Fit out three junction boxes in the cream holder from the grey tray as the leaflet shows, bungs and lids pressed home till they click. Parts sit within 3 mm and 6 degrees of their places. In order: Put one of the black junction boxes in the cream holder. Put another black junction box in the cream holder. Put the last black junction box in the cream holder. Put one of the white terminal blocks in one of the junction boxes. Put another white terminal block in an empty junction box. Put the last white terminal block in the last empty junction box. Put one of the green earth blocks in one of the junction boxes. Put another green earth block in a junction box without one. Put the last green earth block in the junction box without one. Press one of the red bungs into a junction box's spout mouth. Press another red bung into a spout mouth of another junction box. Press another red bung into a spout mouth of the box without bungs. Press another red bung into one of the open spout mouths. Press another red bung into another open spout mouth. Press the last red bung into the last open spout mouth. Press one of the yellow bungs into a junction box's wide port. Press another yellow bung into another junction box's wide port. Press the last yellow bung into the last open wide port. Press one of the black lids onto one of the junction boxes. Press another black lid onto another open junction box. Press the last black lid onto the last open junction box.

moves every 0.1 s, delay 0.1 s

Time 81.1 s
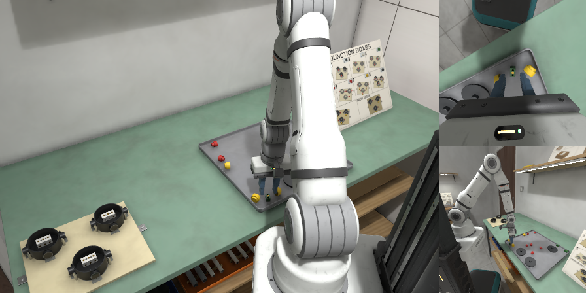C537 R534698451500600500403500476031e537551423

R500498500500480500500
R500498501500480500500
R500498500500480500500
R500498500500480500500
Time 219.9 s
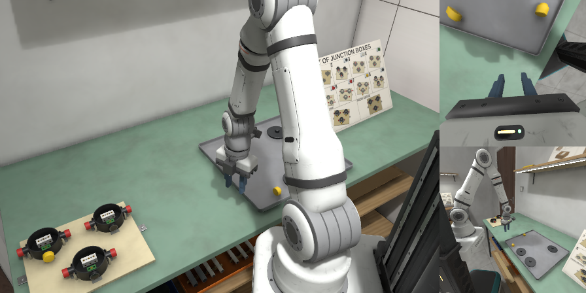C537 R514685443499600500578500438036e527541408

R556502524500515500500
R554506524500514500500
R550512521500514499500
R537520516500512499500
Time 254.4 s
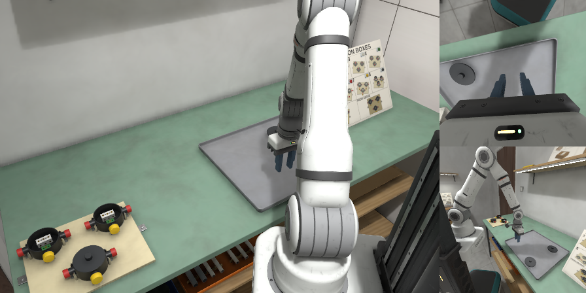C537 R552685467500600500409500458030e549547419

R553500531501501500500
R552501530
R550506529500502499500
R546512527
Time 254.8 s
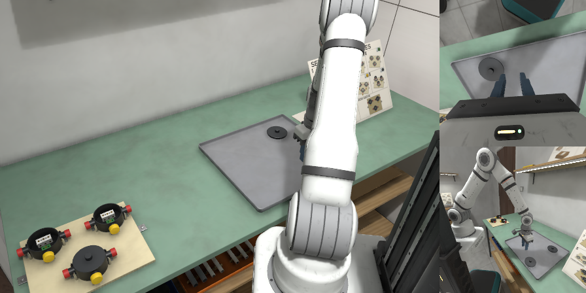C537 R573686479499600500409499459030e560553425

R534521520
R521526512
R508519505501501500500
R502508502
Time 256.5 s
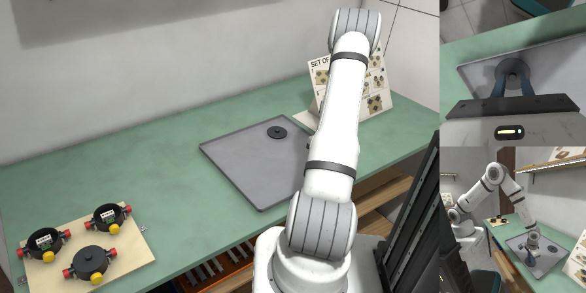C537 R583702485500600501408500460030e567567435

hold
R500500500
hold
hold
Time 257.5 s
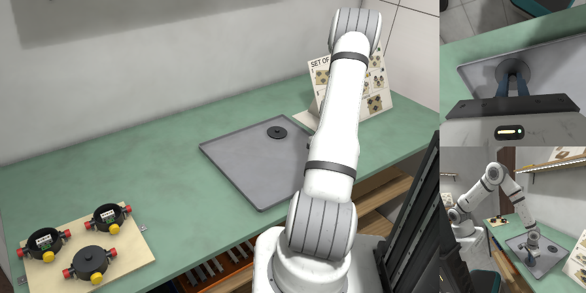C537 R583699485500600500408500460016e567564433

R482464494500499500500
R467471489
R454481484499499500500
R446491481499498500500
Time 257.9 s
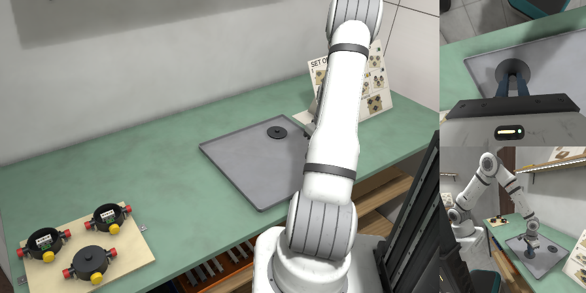C537 R573687482500600501409500460016e558554425

R444496481
R445499480
R445500481500499501500
R444500481500498501500
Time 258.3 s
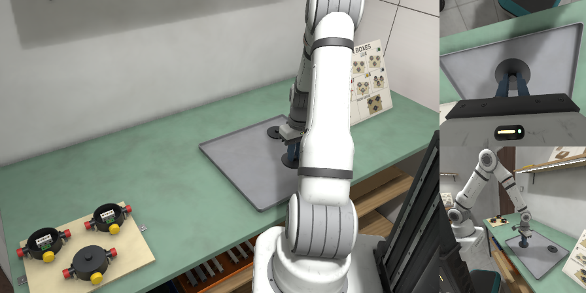C537 R551685474501600500409501458016e546549421

R444500481
R444500480500499500500
R444500480500499500500
R444500481500498501500
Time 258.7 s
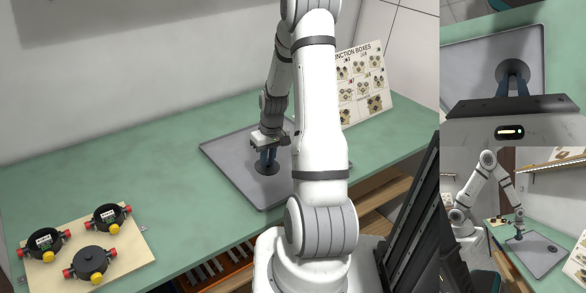C537 R529685466501600501410501456016e533546418

R444500481
R444500481500499501500
R444500480
R444500481500498501500
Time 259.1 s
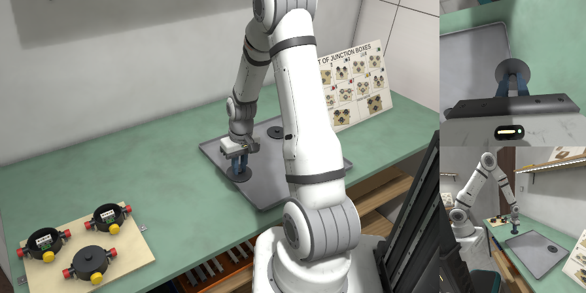C537 R506685457501600501411501454016e521546413

R444499481
R443499481
R443500480499499500500
R444500481499498500500
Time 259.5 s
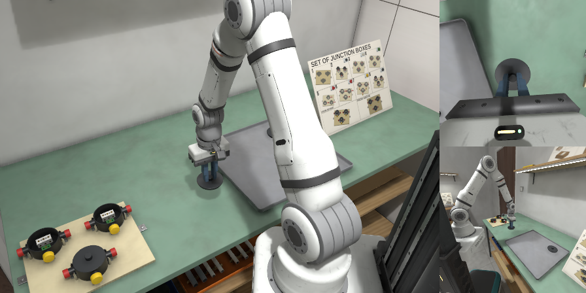C537 R484685449500600501412501453016e509547408

R444500481
R444500481500499501500
R444500480500499501500
R444500481500499501500
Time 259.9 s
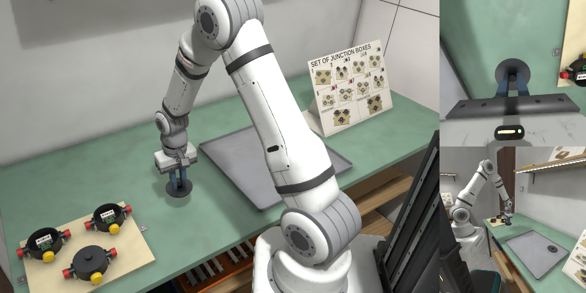C537 R461685441501600501413501451016e497550403

R444500481500498501500
R444500481
R445500481
R446501481500499501500
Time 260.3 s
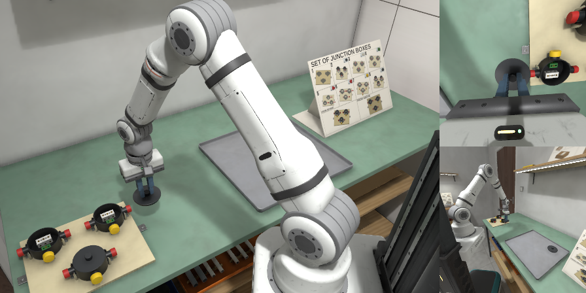C537 R439685433501600501414501449016e485555398

R449502481
R457505484500499500500
R467508489500499500500
R482507494
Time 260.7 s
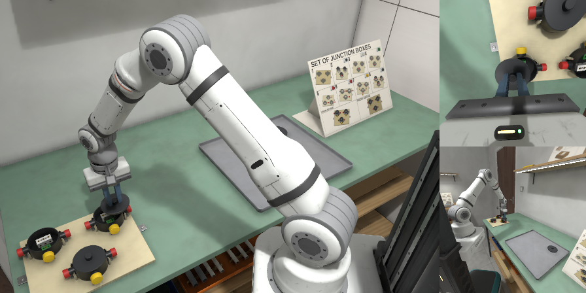C537 R420687426501600501414501448016e476562395

hold
R500500500
hold
hold
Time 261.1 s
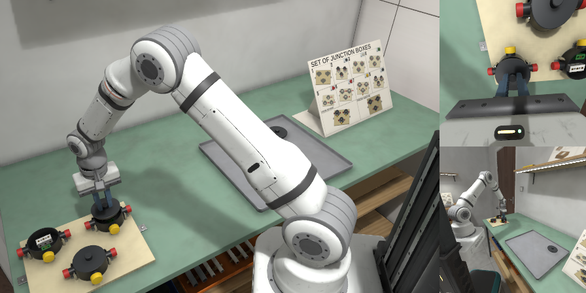C537 R416688425500600501415501448016e474563395

hold
hold
hold
R500505500
R501509501
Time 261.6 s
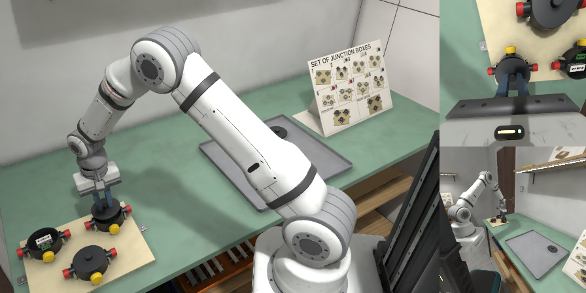C537 R416689425500600501415501448016e474564395

R501511501
R500510501
R500509500
R500508500
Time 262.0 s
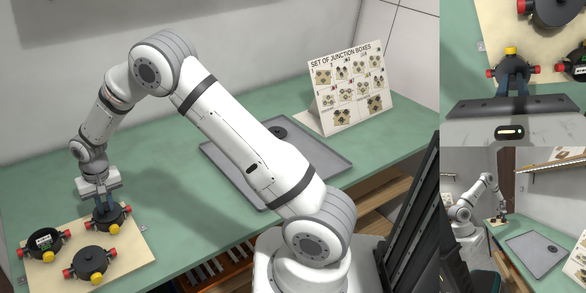C537 R417693425500600501415501448016e473566396

R500508500
R500510500
R500511500
R501510500
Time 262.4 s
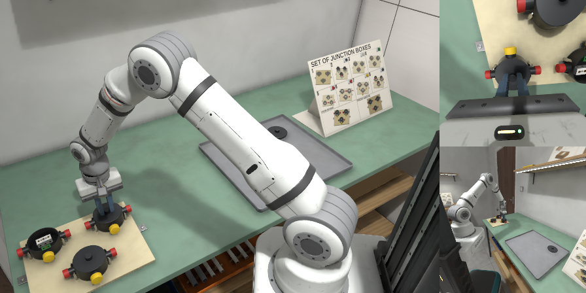C537 R417694425500600501415500448016e472567396

R500505500
R500501500
R501500499499499500500
hold
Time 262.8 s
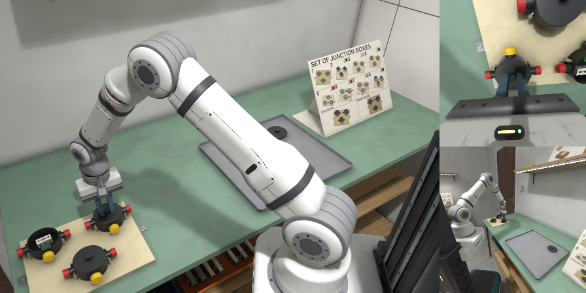C537 R417694425500600501415500448016e472566396

hold
hold
R501500499500500500514
hold
hold
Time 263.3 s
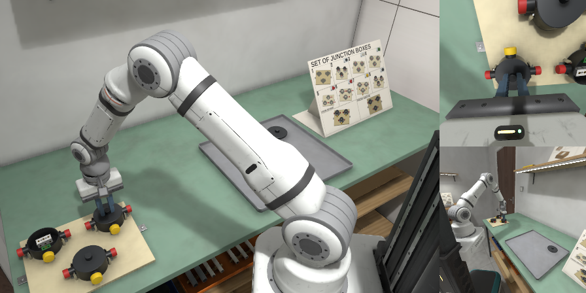C537 R417694425500600501415500447022e473566396

hold
R500500501
hold
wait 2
R500488500
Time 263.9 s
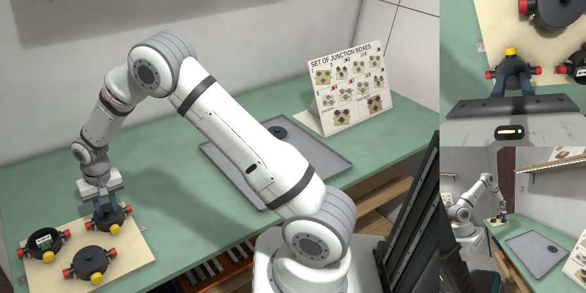C537 R417694425500600500415500447030e473566396

R502478501
R512476510
R525484520
R536492531500501500500
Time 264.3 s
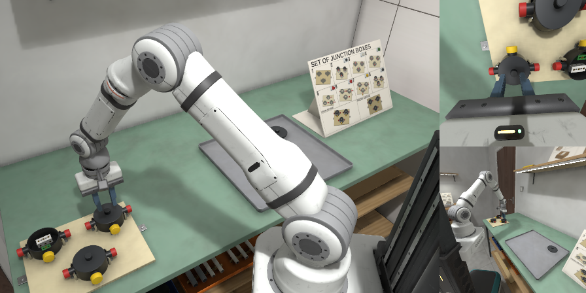C537 R420687427500600500415500447030e478561397

R543496535500502500500
R546499537
R545499538500501499500
R545500538500502499500
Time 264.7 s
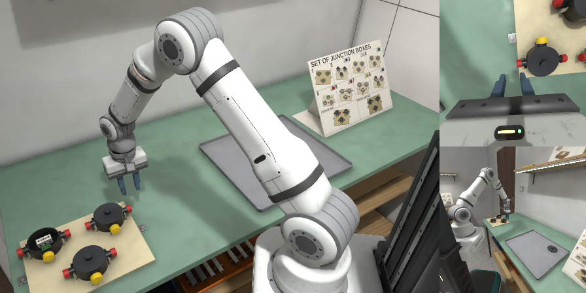C537 R437685442499600500414499449030e488557405

R546500538
R546500538
R546500538500501500500
R545500537500502500500
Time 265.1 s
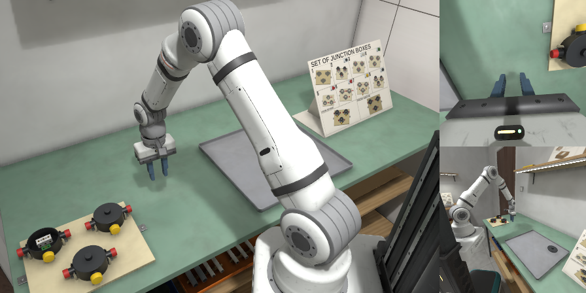C537 R453685455500600500413500450030e495556411

R545500537
R545500538501501499500
R546500538501502499500
R546500538
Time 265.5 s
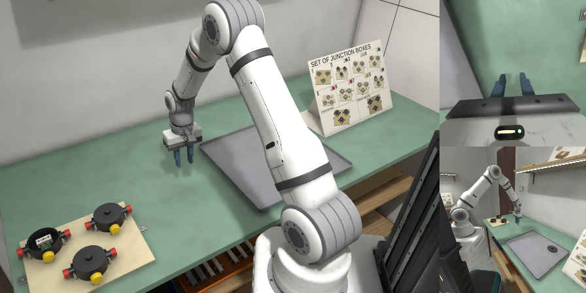C537 R473685473500600500412500452030e507557421

R546500537
R545500538500501500500
R545499537500502500500
R545500537
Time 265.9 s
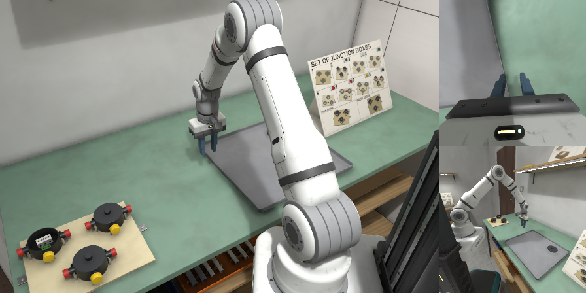C537 R491685488499600500411499454030e517561429

R546500538501501499500
R546500538501502499500
R545500538
R545500537
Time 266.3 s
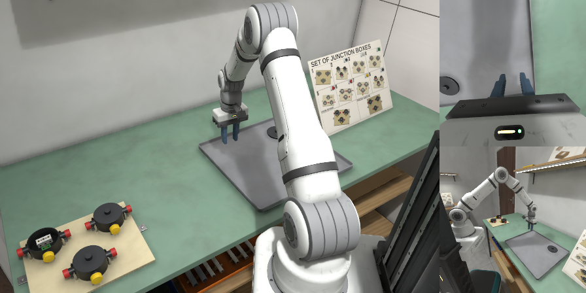C537 R510685504500600500410500456030e527566437

R545500537500501500500
R546500537500502500500
R546500537
R545500537500502499500
